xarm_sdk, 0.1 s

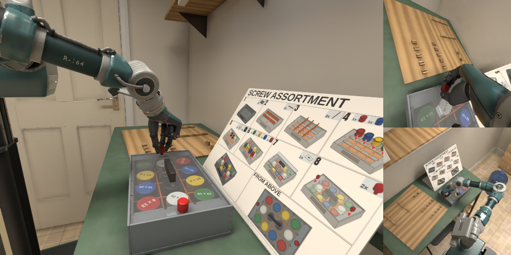R 427 -373 966, -1 1 -100, 78 62 0, 11, tips 16 33 124, 24 58 126, 6 59 125, -10 43 56, -22 42 52. Base. Camera 284 -881 1162, 42 88 -25, 91 -42 3
arm.set_servo_cartesian([427.2, -373.4, 965.7, -179.8, -1.0, 128.5])
arm.set_gripper_position(94)
arm.move_thumb(16.1, 32.5, 124.1)
arm.move_index(24.3, 57.5, 125.5)
arm.move_middle(6.4, 58.7, 125.0)
arm.move_ring(-9.8, 42.9, 56.5)
arm.move_little(-22.1, 41.9, 51.6)
base.move(0.0, 0.0, 0.0)

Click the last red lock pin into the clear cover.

arm.set_servo_cartesian([426.2, -373.0, 958.3, -179.7, -1.1, 128.6])
arm.set_gripper_position(0)
arm.move_thumb(19.0, 62.8, 111.3)
arm.move_index(20.3, 40.5, 118.5)
arm.move_middle(5.4, 44.7, 119.0)
arm.move_ring(-10.1, 42.4, 56.0)
arm.move_little(-21.1, 41.9, 50.6)
